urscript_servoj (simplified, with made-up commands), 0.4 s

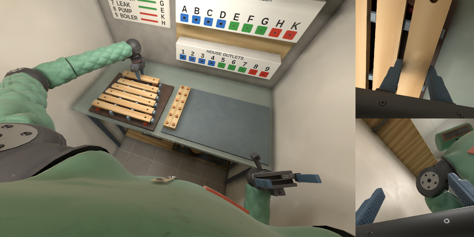R joints -33 4 0 133 0 91 21, 270 -245 1220, -19 5 98, -39 91 -12, 110. L joints 48 58 -61 88 70 -83 -65, 770 509 941, -4 0 -100, 100 -1 -4, 41. Torso joints 887. Base. Camera 123 26 1631, 50 16 -85, 31 -95 0
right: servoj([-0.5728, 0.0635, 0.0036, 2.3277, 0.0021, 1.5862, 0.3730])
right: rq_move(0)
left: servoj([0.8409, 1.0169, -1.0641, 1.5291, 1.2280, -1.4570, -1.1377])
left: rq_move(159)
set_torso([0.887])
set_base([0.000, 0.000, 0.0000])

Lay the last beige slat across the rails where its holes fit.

left: servoj([0.8376, 1.0037, -1.0698, 1.5070, 1.2228, -1.4577, -1.1453])
left: rq_move(181)
set_base([0.000, 0.000, -0.0003])
